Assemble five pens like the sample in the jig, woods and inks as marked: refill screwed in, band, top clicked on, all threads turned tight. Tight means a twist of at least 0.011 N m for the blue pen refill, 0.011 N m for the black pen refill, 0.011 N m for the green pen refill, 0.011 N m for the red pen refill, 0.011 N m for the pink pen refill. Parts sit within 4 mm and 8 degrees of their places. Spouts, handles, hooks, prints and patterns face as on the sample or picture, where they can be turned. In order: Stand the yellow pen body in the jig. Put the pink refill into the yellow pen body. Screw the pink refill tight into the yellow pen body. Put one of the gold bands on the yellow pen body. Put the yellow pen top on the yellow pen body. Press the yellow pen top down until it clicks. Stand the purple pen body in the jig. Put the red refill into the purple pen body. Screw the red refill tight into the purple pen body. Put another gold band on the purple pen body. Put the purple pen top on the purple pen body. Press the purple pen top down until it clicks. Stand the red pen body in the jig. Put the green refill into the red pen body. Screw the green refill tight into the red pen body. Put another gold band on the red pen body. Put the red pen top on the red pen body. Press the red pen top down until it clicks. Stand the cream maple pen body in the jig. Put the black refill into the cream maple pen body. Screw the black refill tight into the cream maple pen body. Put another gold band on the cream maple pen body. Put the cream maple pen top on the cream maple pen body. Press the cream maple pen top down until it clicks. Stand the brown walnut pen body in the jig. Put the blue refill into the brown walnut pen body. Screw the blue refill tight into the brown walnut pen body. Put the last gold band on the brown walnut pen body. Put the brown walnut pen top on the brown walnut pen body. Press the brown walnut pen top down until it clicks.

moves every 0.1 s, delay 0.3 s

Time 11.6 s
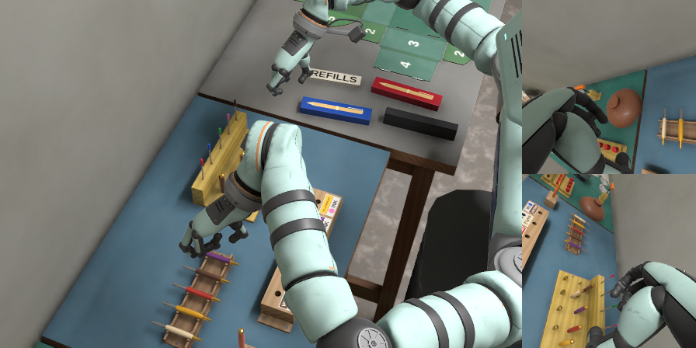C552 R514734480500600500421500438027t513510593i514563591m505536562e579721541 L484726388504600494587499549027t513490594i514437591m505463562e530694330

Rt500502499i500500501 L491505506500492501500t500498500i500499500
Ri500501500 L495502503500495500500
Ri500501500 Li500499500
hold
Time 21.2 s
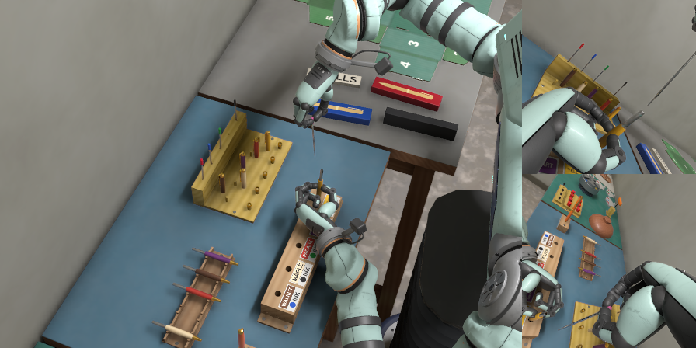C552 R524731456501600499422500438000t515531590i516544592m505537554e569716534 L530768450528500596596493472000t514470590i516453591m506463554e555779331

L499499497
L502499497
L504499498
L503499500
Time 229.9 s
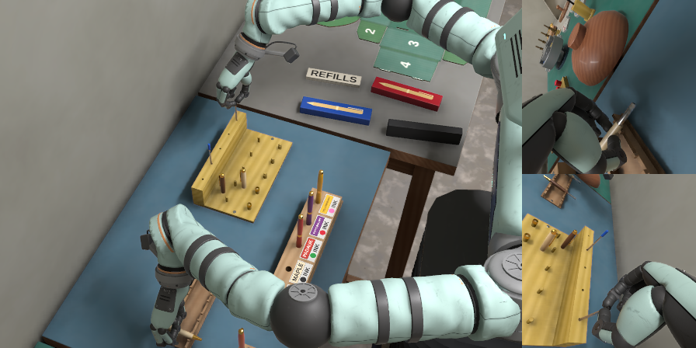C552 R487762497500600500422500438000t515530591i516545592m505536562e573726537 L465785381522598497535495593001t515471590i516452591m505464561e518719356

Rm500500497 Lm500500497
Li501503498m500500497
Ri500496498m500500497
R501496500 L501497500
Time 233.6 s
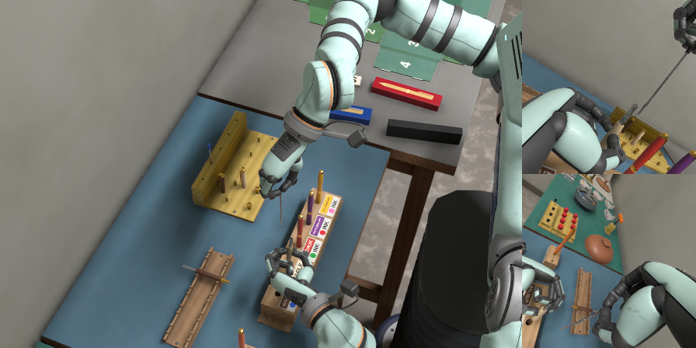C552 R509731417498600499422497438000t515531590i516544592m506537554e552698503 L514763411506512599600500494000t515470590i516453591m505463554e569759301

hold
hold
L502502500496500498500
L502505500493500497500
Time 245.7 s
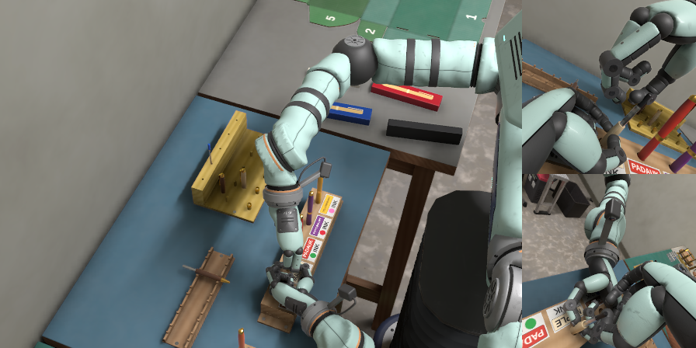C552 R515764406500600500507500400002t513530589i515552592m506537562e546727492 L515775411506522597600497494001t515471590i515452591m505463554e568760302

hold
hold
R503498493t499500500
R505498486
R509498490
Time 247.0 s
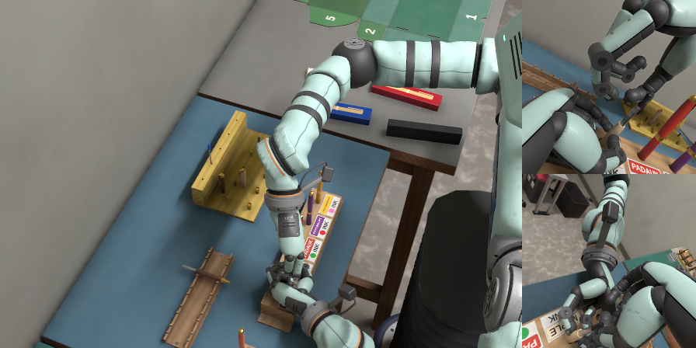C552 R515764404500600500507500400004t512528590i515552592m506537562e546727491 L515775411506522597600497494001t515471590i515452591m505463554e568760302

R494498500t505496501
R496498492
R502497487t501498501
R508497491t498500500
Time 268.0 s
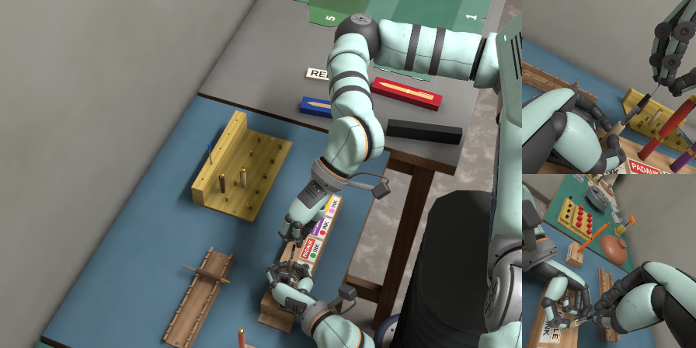C552 R518753410490599496423490438000t513532605i518542605m503547606e548721500 L515775411506523597600497494000t515470590i516452592m505463554e568760302

R501506499
R500505499501500501500
R501502500
hold
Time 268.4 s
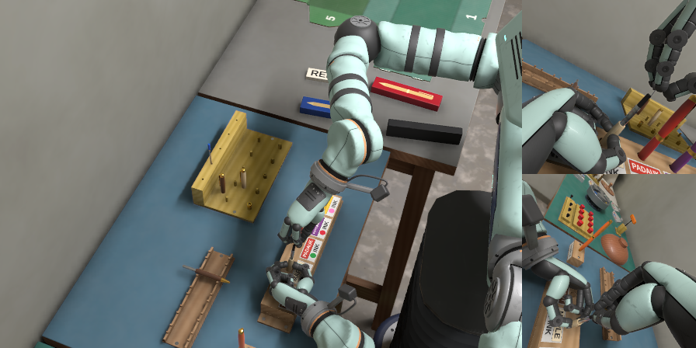C552 R518755410490599496423490438000t513532604i518542605m503547606e548722500 L515775411506523597600497494000t515470590i516452592m505463554e568760302

hold
R501499501
hold
R501499501
R501500501
R501501501
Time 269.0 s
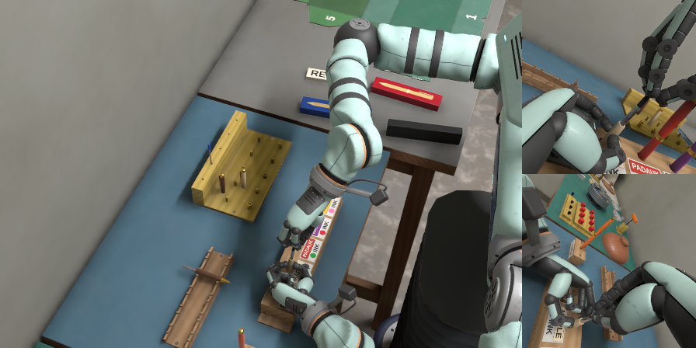C552 R518756410490599497423490438000t513532604i518542605m503547606e548723500 L515775411506523597600497494000t515470590i516452592m505463554e568760302

R501501501
hold
hold
hold
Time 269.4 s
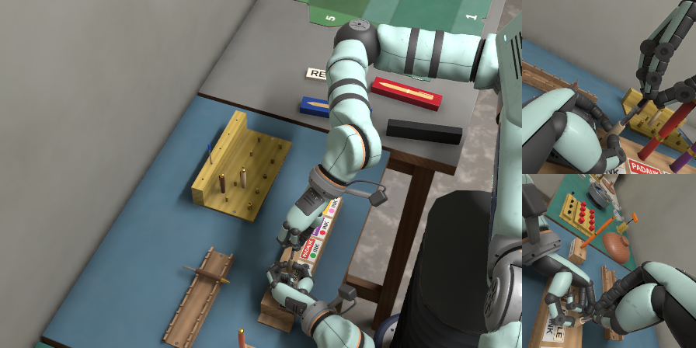C552 R517757410490599497423490438000t513532604i518542605m503547606e548723500 L515775411506523597600497494000t515470590i516452592m505463554e568760302

R502502500
R501506500
R500509501500500499500
R499511501500500498500
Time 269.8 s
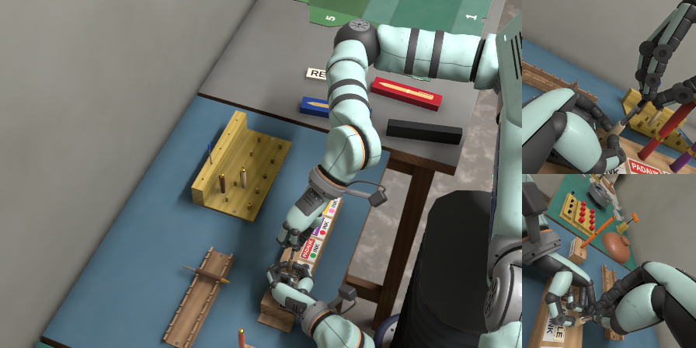C552 R517758410489599497423490438000t513532604i518542605m503547606e548724500 L515775411506523597600497494000t515470590i516452592m505463554e568760302

R498511500501500496500t498504499m500496498 L501498501
R497510499503500493500 L500498501
R497509499503500494500 L500498500
R499508499501501496500
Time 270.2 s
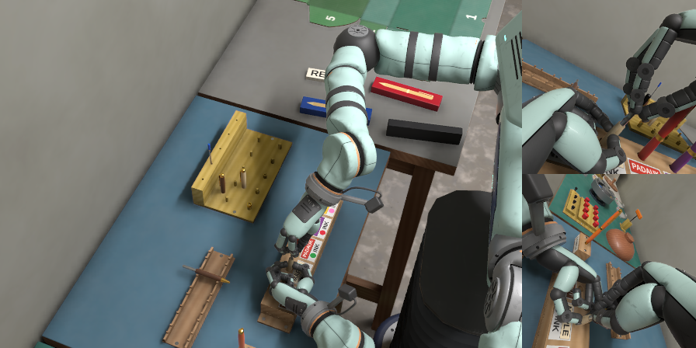C552 R517763409492600497422492437000t513533604i518543605m503547606e548727499 L515775411506523597600497494000t515470590i516452592m505463554e568760302

R500504501
R501500501500500500500
hold
hold
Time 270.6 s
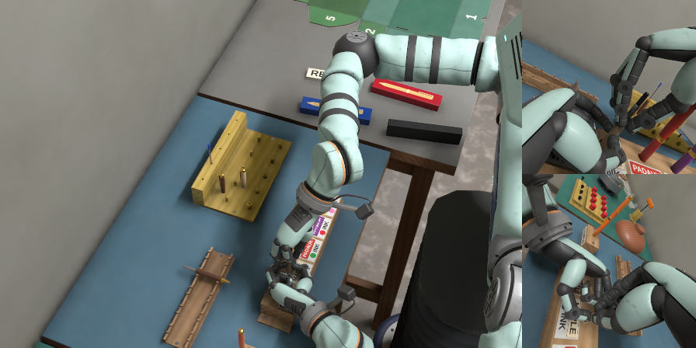C552 R515767409500600500422500438000t513532605i518542605m503547606e547728497 L514775411506522597600497494000t515471590i516453591m505463554e568760302

hold
hold
hold
L501498500
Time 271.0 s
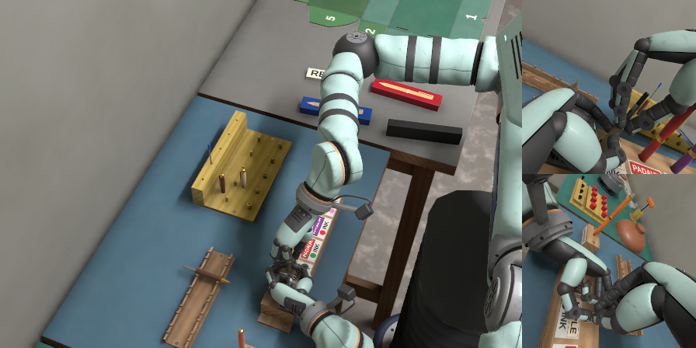C552 R515767409500600500422500438000t513532605i518542605m503547606e547728497 L514775411506522597600497494000t515471590i516453591m505463554e568760302

hold
hold
Rt499504499i499500500m501497499
Rt500501500i499500500m500499500
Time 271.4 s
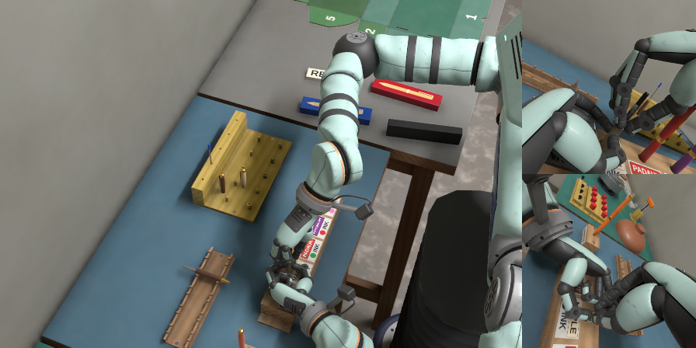C552 R515767409500600500422500438000t513532605i518542605m503547606e547728497 L514775411506522597600497494000t515471590i516453591m505463554e568760302

Rt500499500i500501500m500501500
Rt500499500i501501500
Rt500498500i501502500m500502500
Rt500497500i500503500m500503500
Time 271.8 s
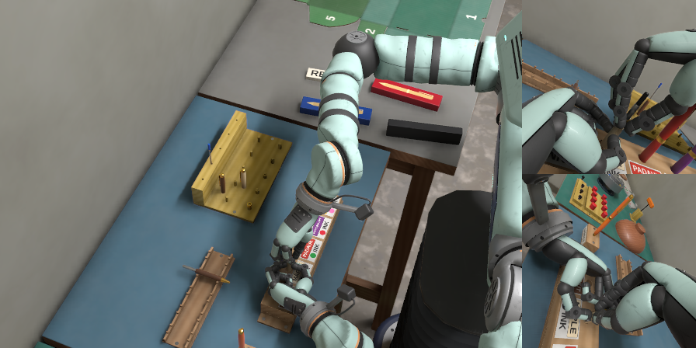C552 R515767409500600500422500438001t513531605i517543605m503547606e547728497 L514775411506522597600497494000t515471590i516453591m505463554e568760302

Rt500494499i500508500m500506499
Ri500510500m500506499
Rt500496500
Rm501502500
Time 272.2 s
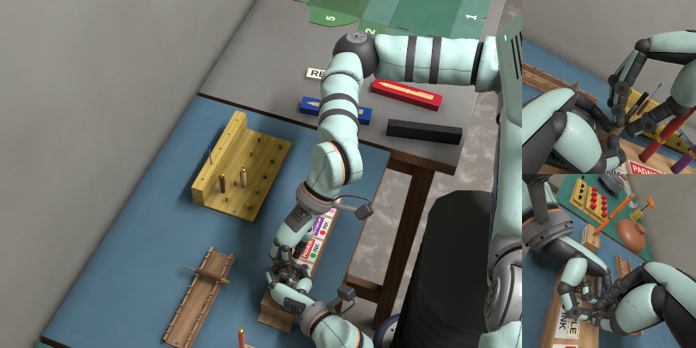C552 R515767409500600500422500438006t513529605i518545605m503550606e547728497 L514775411506522597600497494000t515471590i516453591m505463554e568760302

R501497501m501500500
R501487501
R501476501e499489499
R499470501
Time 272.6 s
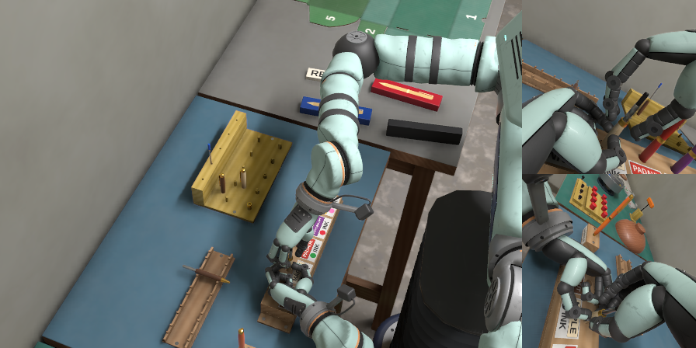C552 R515767409500600500422500438018t513524605i518554605m503555605e547728497 L514775411506522597600497494000t515471590i516453591m505463554e568760302

R493469505500499500500
R479479516500497500500
R469492528500493500500
R474500542500485500500 L501499501
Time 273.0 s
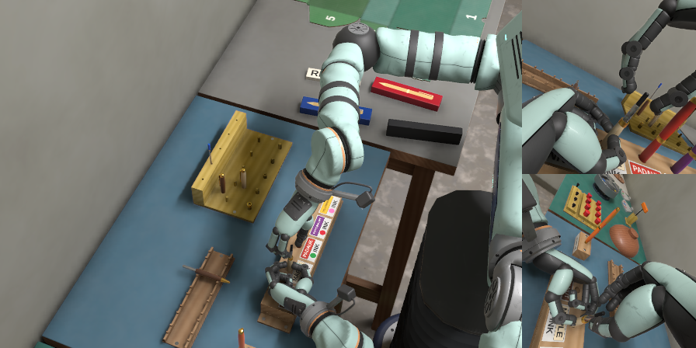C552 R514757409500600500422500437018t513524605i518554605m504555605e547723496 L514775411506522597600497494000t515471590i516453591m505463554e568760302

R484504551500479500500
R490506554500476500500
R492506554500475500500
R492506554500474500500e513517519
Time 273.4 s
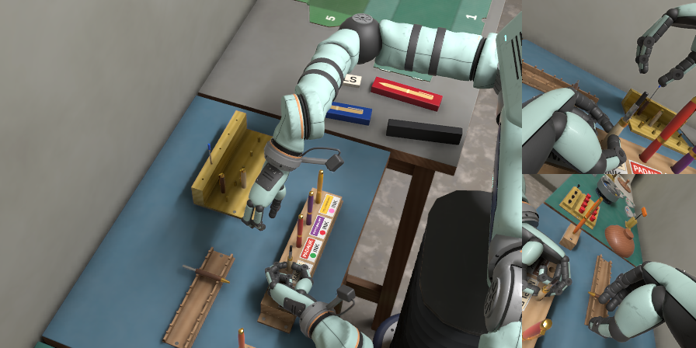C552 R503754423500600500434501425018t513524605i518554605m504555605e549724504 L514775411506522597600497494000t515471590i516453591m505463554e568760302

R492507553500475500500
R491510549501478500500
R491513542501481501500
R492517526501488501500
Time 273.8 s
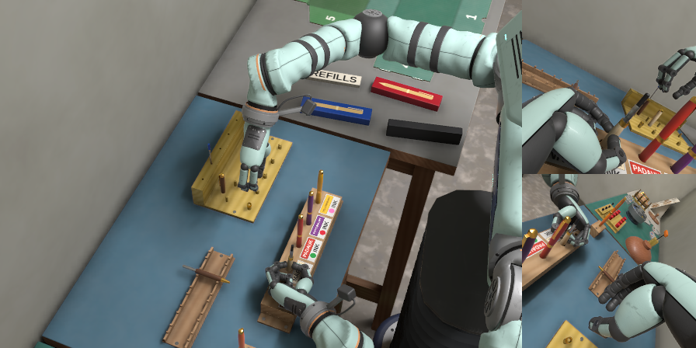C552 R499758447501600500466500406018t513524605i518554605m504555605e556731516 L514775411506523597600497494000t515471590i516453591m505463554e568760302

R494518511501495500500
R497510502
R500502500
hold
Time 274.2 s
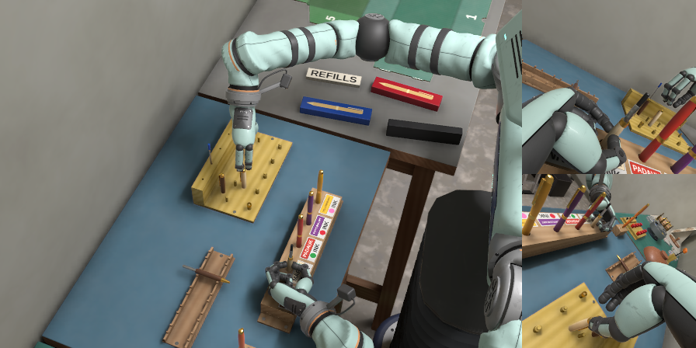C552 R494765462500600500489500401018t513524605i518554605m504555605e558735518 L514775411506523597600497494000t515471590i516453591m505463554e568760302

hold
R502502500500488500500
R501506500500477500500
R501509500500481500500
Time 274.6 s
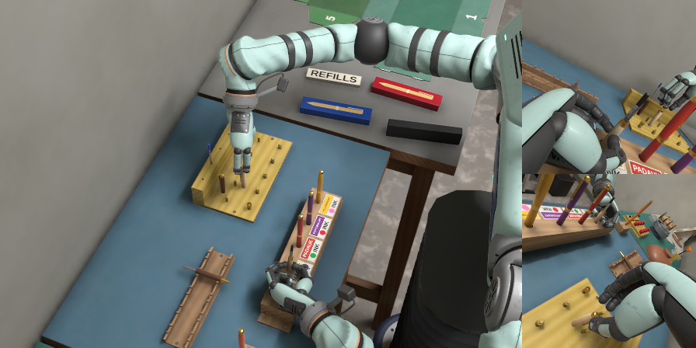C552 R493767463500600500489500401018t513524605i518554605m504555605e557736517 L514775411506522597600497494000t515471590i516453591m505463554e568760302

R501512500500491500500
R502512500
R502510501
R502506501
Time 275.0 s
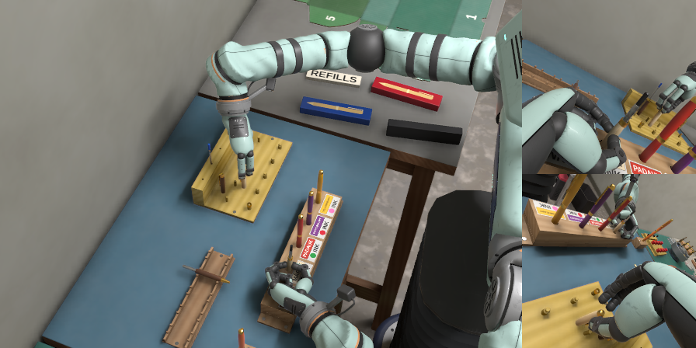C552 R493770463500600500514500401018t513524605i518554605m504555605e554736512 L514775411506522597600497494000t515471590i516453591m505463554e568760302

hold
hold
hold
hold
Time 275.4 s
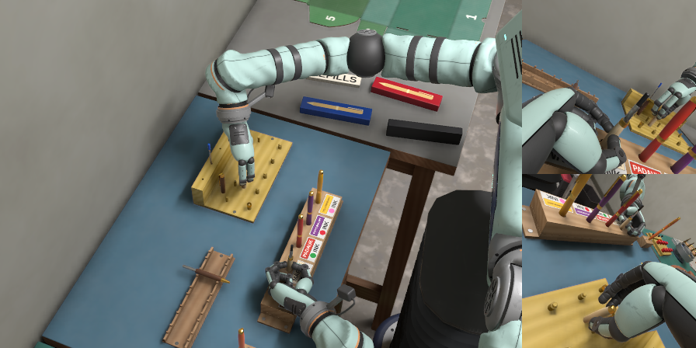C552 R494775463500600500515500401018t513524605i518554605m504555605e555739511 L514775411506523597600497494000t515471590i516453591m505463554e568760302

Rt500504500i500499500m500498500
Rt500506500i500497500m500495500
hold
Rt500505500i500497500m500495500
Rt500505500i500496500m500495500
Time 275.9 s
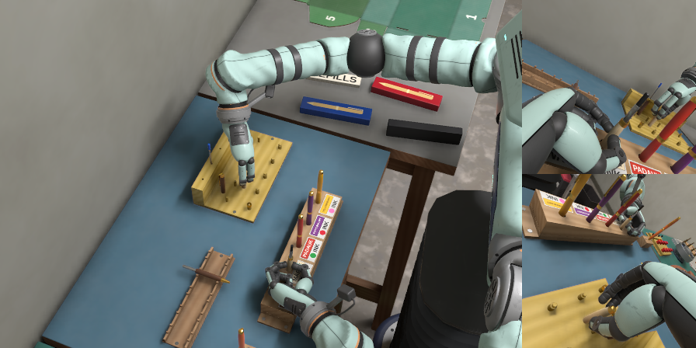C552 R494775463500600500514500401016t513526605i518554605m504554605e555739511 L514775411506522597600497494000t515471590i516453591m505463554e568760302

Rt500505500m500495500
Rt500501500i500496501m499500500
Rt500500499i500496500m500501499
Ri500495500
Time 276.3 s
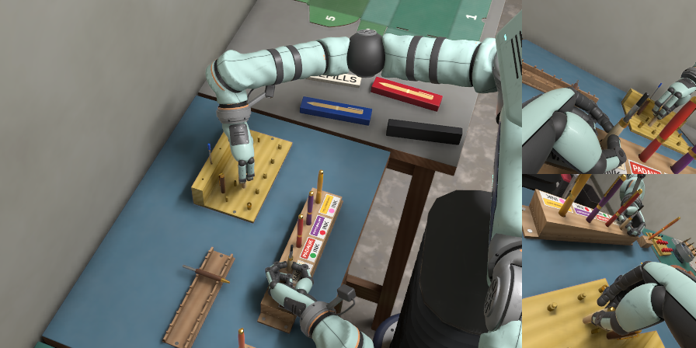C552 R494775463500600500514500401006t513531605i518550605m504548606e555739511 L514775411506522597600497494000t515471590i516453591m505463554e568760302

Rt500504499i500497499m500498499
Rt500508498i499497498m500496499
hold
Rt500505499i500499500
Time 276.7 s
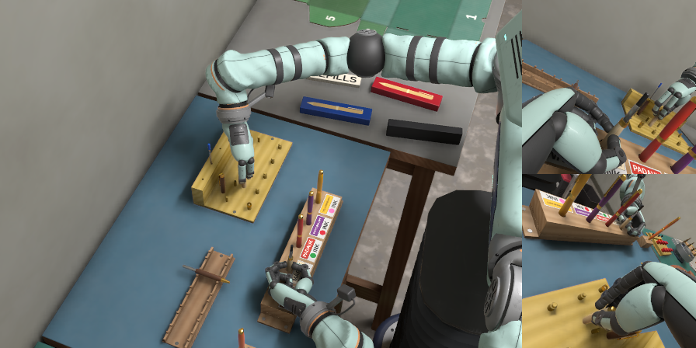C552 R494775463500600500514500401004t513531604i518545605m504549605e555739511 L514775411506522597600497494000t515471590i516453591m505463554e568760302

Rt499504499
Ri500499500
hold
Rm500496498
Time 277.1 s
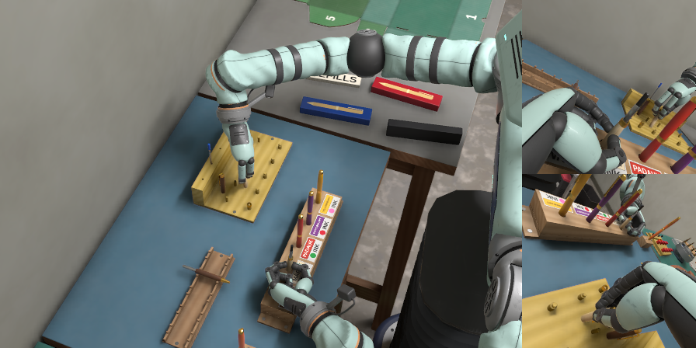C552 R494775463500600500514500401000t514534604i518544605m503549606e555739511 L514775411506522597600497494000t515471590i516453591m505463554e568760302

R501497501
R501492501
R501484500
R502473500m501496499
R502465499500501501500t499505498
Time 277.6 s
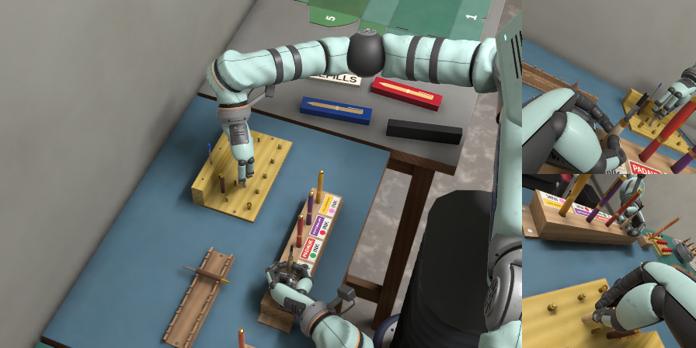C552 R493774463500600500514500401000t514534605i517544605m503549605e555739511 L514775411506522597600497494000t515471590i516453591m505463554e568760302

R504461489500507501500
R506461477500515500500
R508469464500523500500i500498499
R510479455500529500500
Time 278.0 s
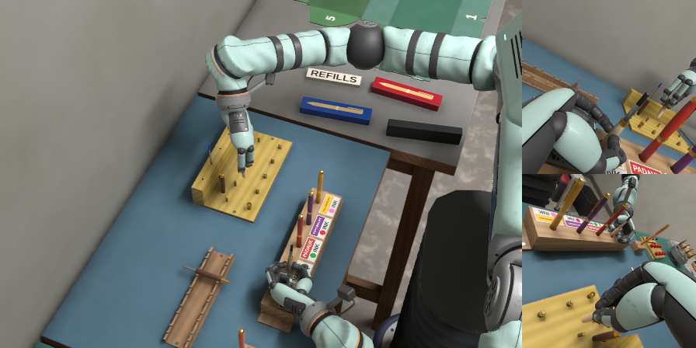C552 R493764462500600500514500401000t514534604i517544605m503549606e554733512 L514775411506522597600497494000t515471590i516453591m505463554e568760302

R511482452499532500500t498505498
R511483450499532500500i500499500m500495498
R511483450499532501500
R511483450499533501500
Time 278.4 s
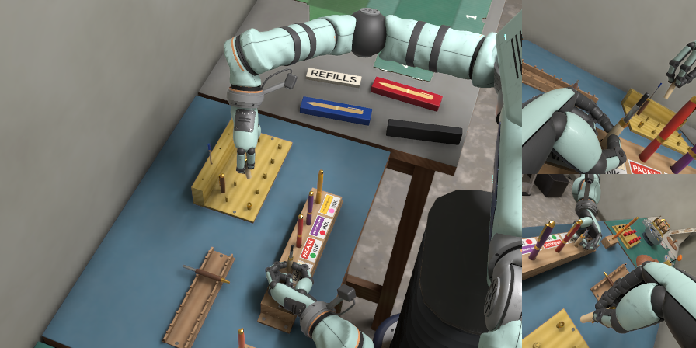C552 R496751448500600501481501402000t514534604i518543604m503549606e554727513 L514775411506522597600497494000t515471590i516453591m505463554e568760302

R514484453499532501500
R517487458499531501500
R523494469499528500500
R528500479499524500500
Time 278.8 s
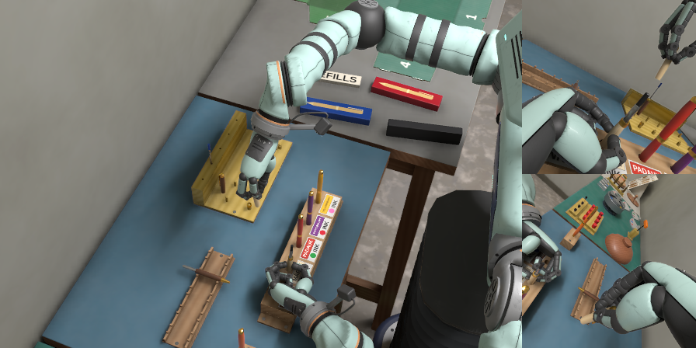C552 R501744425500600501436501423000t513534604i518544605m503549606e550716506 L514775411506522597600497494000t515471590i516453591m505463554e568760302

R525504488499518500500
R518505494499512500500
R510503497500506500500
R504500500500502500500
